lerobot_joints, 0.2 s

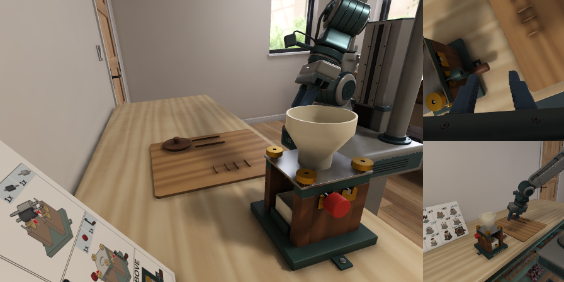R joints -14 -8 33 135 -25 36 -95, 352 222 178, 45 0 -89, -31 -94 -16, 40. Torso joints 490. Base. Camera 667 673 342, -22 -90 -39, -96 26 -6
{"j1.pos": -13.8, "j2.pos": -8.1, "j3.pos": 32.5, "j4.pos": 134.6, "j5.pos": -25.3, "j6.pos": 36.0, "j7.pos": -94.6, "grip.pos": 36, "t1.pos": 490.3, "forward.pos": 0.0, "left.pos": 0.0, "turn_left.pos": 0.0}

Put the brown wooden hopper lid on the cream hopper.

{"j1.pos": -11.3, "j2.pos": -9.0, "j3.pos": 21.1, "j4.pos": 137.2, "j5.pos": -15.3, "j6.pos": 33.3, "j7.pos": -106.7, "grip.pos": 36, "t1.pos": 490.3, "forward.pos": 0.0, "left.pos": 0.0, "turn_left.pos": 0.0}
